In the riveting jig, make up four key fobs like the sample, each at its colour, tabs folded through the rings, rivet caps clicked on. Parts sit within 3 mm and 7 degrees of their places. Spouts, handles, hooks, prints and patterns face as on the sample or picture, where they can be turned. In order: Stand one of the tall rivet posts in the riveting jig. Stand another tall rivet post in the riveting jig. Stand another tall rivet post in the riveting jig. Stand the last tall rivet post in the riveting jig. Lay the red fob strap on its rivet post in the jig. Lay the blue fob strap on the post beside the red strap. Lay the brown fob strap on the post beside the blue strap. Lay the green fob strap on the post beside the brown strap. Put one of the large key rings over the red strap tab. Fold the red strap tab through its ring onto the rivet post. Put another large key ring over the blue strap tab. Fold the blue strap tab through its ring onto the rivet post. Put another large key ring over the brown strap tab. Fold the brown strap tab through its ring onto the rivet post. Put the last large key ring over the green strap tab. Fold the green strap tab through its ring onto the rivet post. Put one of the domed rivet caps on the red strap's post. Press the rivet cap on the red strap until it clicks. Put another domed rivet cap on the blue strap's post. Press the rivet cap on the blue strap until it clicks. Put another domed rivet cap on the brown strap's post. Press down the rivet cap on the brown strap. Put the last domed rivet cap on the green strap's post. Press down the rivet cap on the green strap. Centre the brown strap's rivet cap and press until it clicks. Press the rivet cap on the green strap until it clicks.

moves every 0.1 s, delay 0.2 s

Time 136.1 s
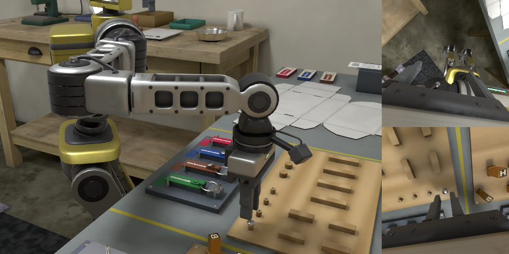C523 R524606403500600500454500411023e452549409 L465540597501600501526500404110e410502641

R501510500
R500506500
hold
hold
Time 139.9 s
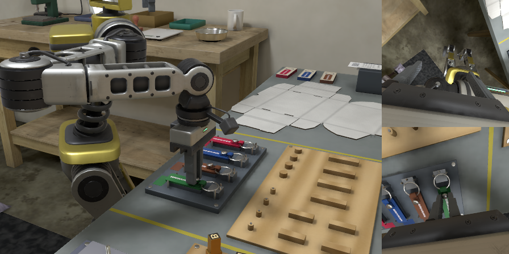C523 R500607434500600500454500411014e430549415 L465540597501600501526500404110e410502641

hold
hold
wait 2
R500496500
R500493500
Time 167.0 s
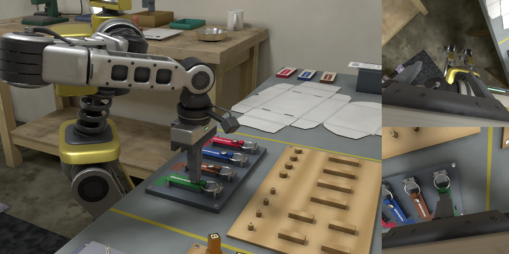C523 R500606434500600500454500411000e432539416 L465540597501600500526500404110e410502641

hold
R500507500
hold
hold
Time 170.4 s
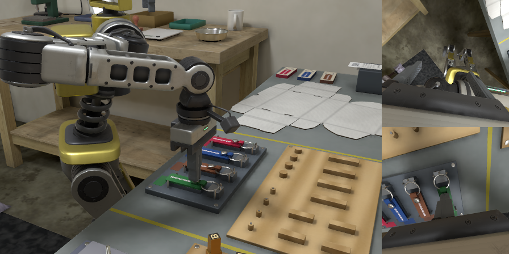C523 R500604433500600500454500411000e430539416 L465540596500600501526501404110e410502641

hold
hold
hold
R499512500501500501500
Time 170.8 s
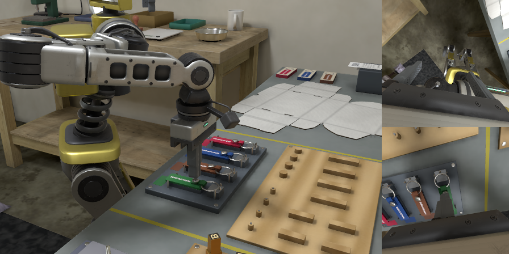C523 R500604434500600500454500411000e431539416 L465540596501600501526501404110e410502641

R499522499
R499518499501500501500
R499517499
hold
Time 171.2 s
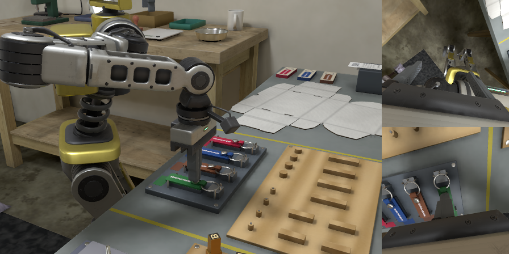C523 R500606434501600500454500411000e431538416 L464540597501600500526500404110e410502641

hold
hold
R499510499
R499503500
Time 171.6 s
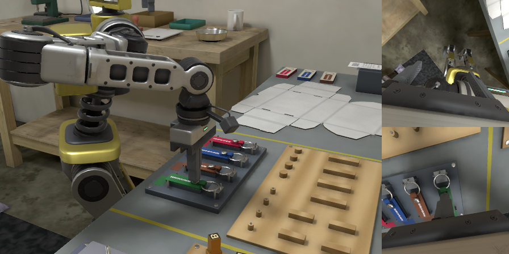C523 R500606434501600500454500411000e431539416 L464541597501600500526500404110e410502641

R501493502
R503484507500500501522
R509485519
R516494531e529505487
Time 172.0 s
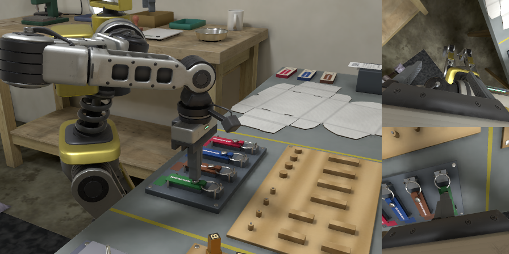C523 R501602435499600501454500411014e432538416 L465540596501600501526501404110e410502641

R522500540
R525501546
R526500549500500499500
R526500549
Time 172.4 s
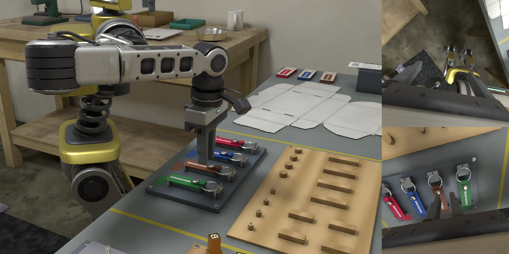C523 R509601451499600501454500411022e450541410 L465540596501600501526501404110e410502641

R526501548
R526501547
R523501543
R519502536500500499500
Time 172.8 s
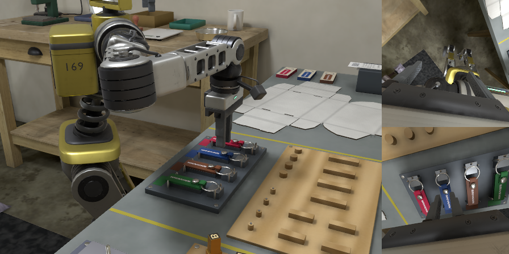C523 R520601471499600500454500411022e481550411 L465540596501600501526501404110e410502641

R511507523
R505511511
R502512503
R501510501
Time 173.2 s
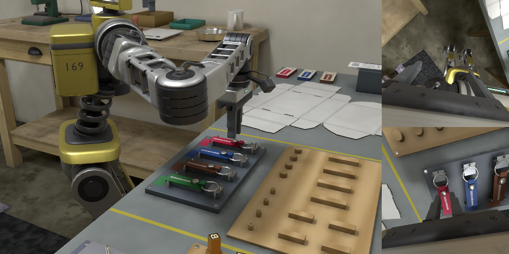C523 R526603482500600500454500411022e496556417 L465540597501600501526500404110e410502641

R500507500
R500504500
hold
hold
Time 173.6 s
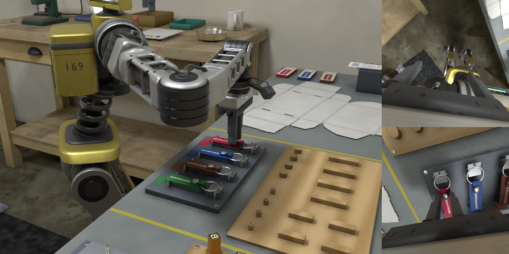C523 R526606482500600500454500411022e495556417 L465540597501600501526500404110e410502641

R500500500500500500487
hold
hold
hold
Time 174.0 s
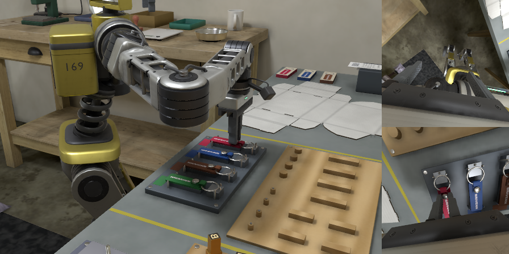C523 R526607482500600500454500411014e495556417 L465540597501600501526500404110e410502641

R500500500500500500495
R500499500
R500498500
R500498500
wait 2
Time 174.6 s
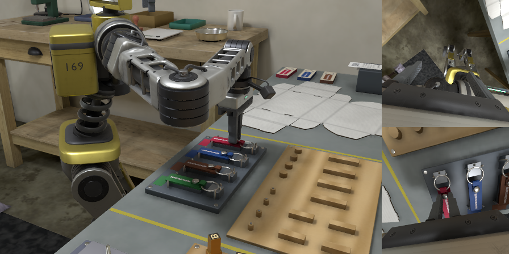C523 R526606482500600500454500411014e495556417 L465540597501600501526500404110e410502641

hold
R500502500
R500503501
hold
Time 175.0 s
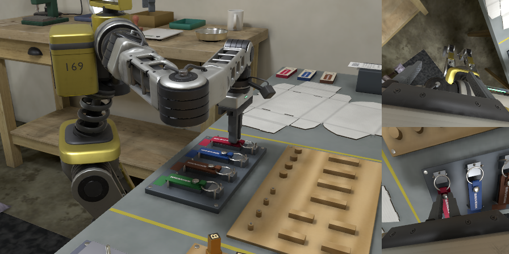C523 R526606482500600500454500411014e495556417 L465540597501600501526500404110e410502641

R500501500500500500510
R500501500500500500508
hold
R500500500
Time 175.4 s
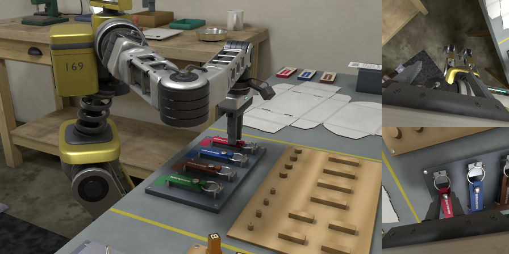C523 R526607482500600500454500411024e496556417 L465540597501600501526500404110e410502641

hold
hold
R500494500
R499487499
R498478495
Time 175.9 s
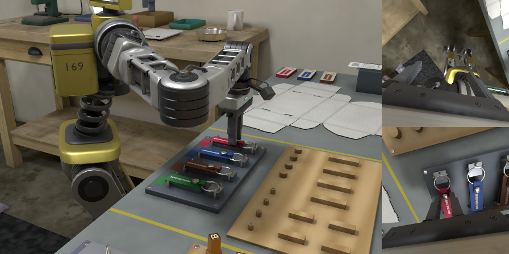C523 R526606482500600500454500411022e496556417 L465540596501600501526500404110e410502641

R497470488500500500540
R495467479500500500540
R493467471500500500540
R493470469500500500540
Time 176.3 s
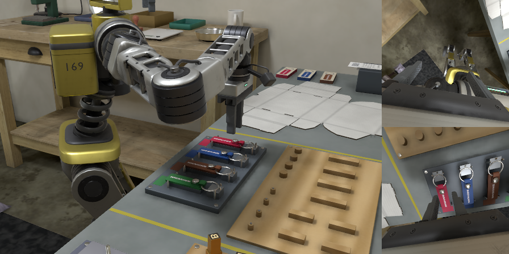C523 R525594477500600500454501411061e491553414 L465540597501600501526500404110e410502641

R493473472500500501538
R495481479
R497488487
R499495494
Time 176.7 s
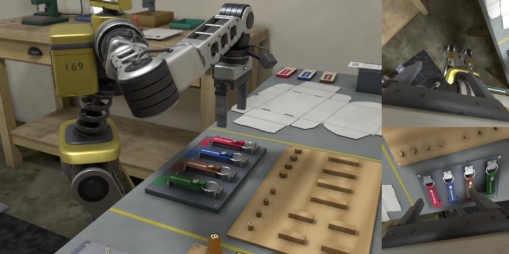C523 R522583466500600501454501411110e480548411 L465540597501600501526500404110e410502641

hold
hold
hold
hold
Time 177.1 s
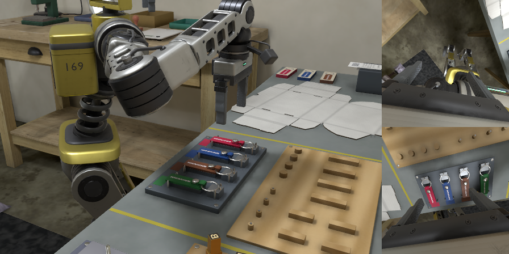C523 R521582464500600501454500411110e478548410 L465540597501600501526500404110e410502641

hold
hold
hold
hold
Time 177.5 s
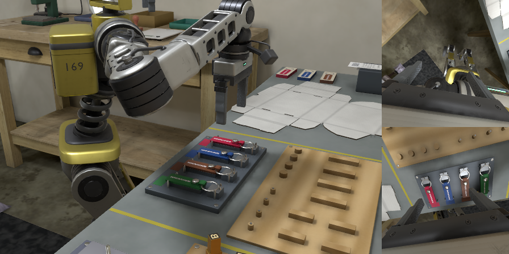C523 R521582464500600500454500411110e478548410 L465540597501600501526500404110e410502641

hold
hold
hold
hold
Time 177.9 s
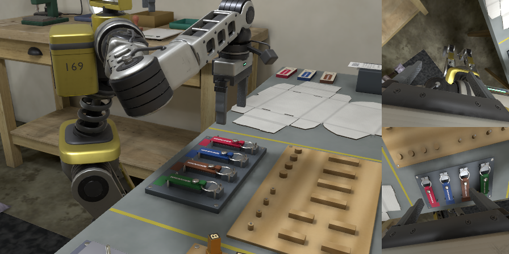C523 R521582464500600500454500411110e478548410 L465540597501600501526500404110e410502641

done
